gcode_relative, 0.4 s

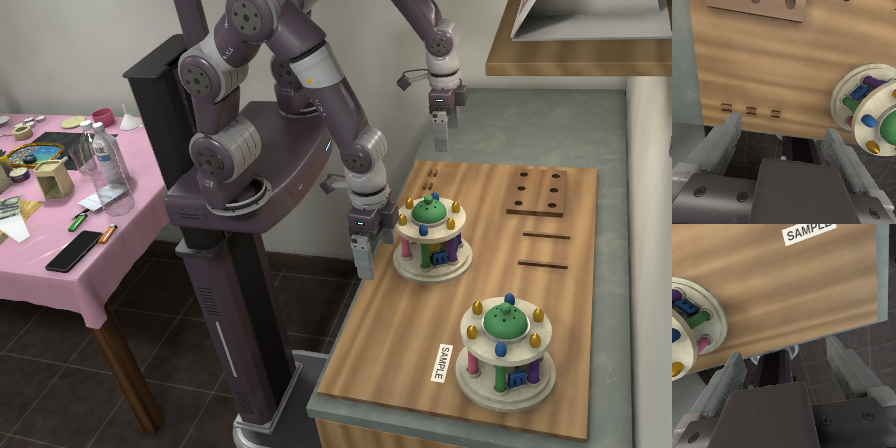R 342 -224 183, -1 0 -100, -12 -99 0, 94. L 397 178 211, 0 0 -100, -4 -100 0, 94. Base. Camera 673 -1109 944, -34 74 -58, 94 31 -14

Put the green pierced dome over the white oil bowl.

M2
